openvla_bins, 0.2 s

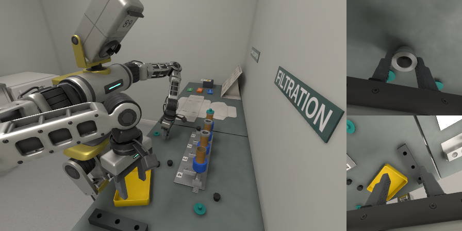R -102 176 417, -1 89 46, -54 38 -75, 55. L -44 118 978, -18 84 51, -30 44 -84, 42. Base. Camera 594, 1 -89 -46

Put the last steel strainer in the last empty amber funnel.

128 128 128 128 128 128 128 132 107 110 127 129 130 83 128 128 128
